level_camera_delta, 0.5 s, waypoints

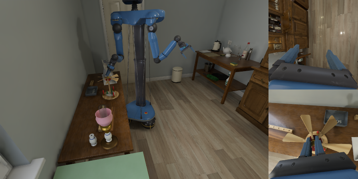R -345 619 1428, -48 84 -24, -46 0 89, 16. L 604 440 1489, 64 74 -21, -74 67 8, 94. Base. Camera 1668, -2 50 86, 100 5 0

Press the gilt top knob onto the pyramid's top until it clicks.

R499509500501500499484 L499500498500500500500 B500500500
